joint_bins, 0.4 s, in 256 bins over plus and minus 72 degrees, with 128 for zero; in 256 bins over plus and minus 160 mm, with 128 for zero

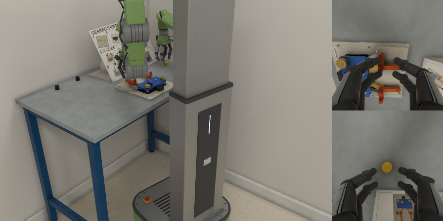R joints 12 -5 54 43 143 113 21, 515 -292 42, 0 0 -100, -34 94 0, 48, tips 18 -32 147, 18 32 147, -18 31 146, -18 -31 147. L joints -26 -8 6 116 116 152 -25, 352 66 72, -1 0 -100, 97 23 -1, 25, tips 19 21 146, 18 -21 147, -18 -20 146, -18 20 146. Torso joints 831. Base. Camera -1074 956 776, 69 -55 -48, -62 -78 -1

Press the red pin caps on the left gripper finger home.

128 128 128 128 128 128 128 96 128 128 128 128 128 128 128 128 128 128 128 128 128 129 124 128 135 120 135 51 128 128 128 128 128 128 128 128 128 128 128 128 128 128 128 128
